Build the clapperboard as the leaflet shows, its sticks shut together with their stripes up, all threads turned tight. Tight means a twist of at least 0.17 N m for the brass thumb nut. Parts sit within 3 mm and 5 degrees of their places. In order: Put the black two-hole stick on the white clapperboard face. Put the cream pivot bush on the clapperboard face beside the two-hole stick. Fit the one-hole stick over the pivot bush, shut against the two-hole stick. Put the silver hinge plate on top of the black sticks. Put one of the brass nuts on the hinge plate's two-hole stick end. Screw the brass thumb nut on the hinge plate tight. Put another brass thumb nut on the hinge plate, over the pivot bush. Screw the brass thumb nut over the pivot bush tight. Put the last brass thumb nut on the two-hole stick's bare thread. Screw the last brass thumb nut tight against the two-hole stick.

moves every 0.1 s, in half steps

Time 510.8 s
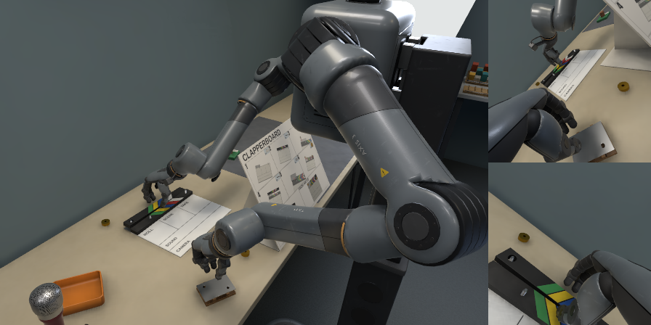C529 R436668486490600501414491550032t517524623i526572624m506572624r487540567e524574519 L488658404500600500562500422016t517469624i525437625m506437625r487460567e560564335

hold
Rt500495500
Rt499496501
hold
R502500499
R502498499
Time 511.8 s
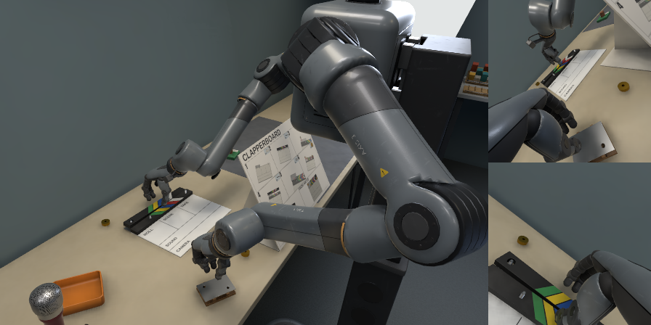C529 R436665486490600501414491549036t516519624i526572625m506572624r487540567e524573521 L488658404500600500562500422016t517469624i525437625m506437625r487460567e560564335

R500472500e493480516
R500466500
R500468500t500501500
R500476500
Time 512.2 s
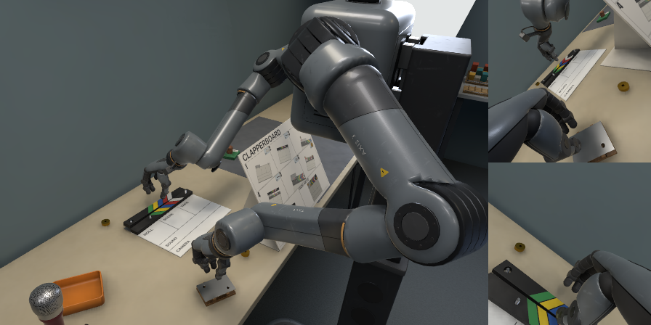C529 R436659486490600501414491549033t516522623i526572625m506572624r487540567e523569524 L488658404500600500562500422016t517469624i525437625m506437625r487460567e560564335

R500484500
hold
hold
hold
R497502495499496498500t500505500i499495500m500495500
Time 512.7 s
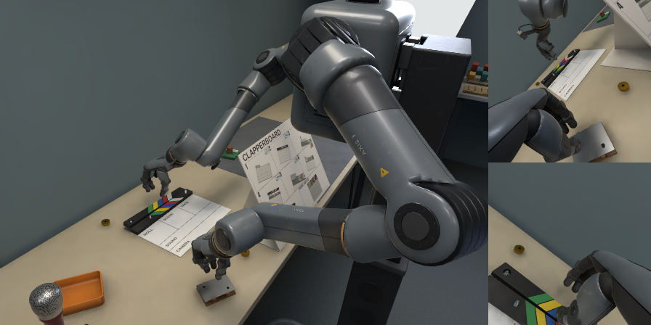C529 R436657486490600501413491549033t517522623i526572625m506572624r487540567e523568525 L488658404500600500562500422016t517469624i525437625m506437625r487460567e560564335

R494502490499490498500t500511500i499489500m500490500
R488504481501480497500t500512500i499488500m500489500
R483506473501474497500i499492500
R479508466501470497500t501504499i500497499m500498499r500500499
